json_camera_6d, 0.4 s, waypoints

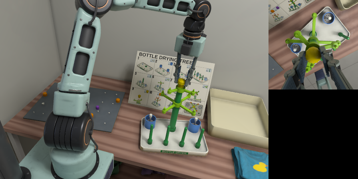R 199 -42 857, -5 82 57, 86 33 -40, 32. Base. Camera 747, 5 -82 -57
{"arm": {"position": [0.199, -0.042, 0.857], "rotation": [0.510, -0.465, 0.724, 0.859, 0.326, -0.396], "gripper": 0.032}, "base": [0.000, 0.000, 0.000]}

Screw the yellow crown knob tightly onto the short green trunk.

{"arm": {"position": [0.199, -0.046, 0.854], "rotation": [0.510, -0.472, 0.719, 0.859, 0.318, -0.401], "gripper": 0.047}, "base": [0.000, 0.000, 0.000]}
